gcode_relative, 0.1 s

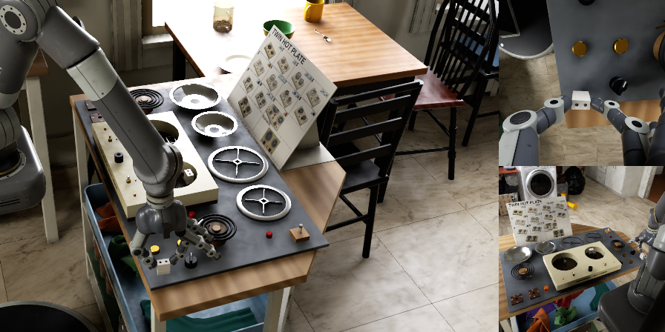R 365 -341 924, 4 -2 -100, 98 -17 4, 27, tips 0 -27 176, 30 119 162, 0 23 178, -30 120 161. Base. Camera -41 -1405 2050, 40 70 -59, 89 -45 8

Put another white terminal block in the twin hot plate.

G91 G1 X0.1 Y-0.2 Z4.2 A0.0 B0.0 C0.0 S11.9
M100 (ring) 0.0 -1.5 0.8
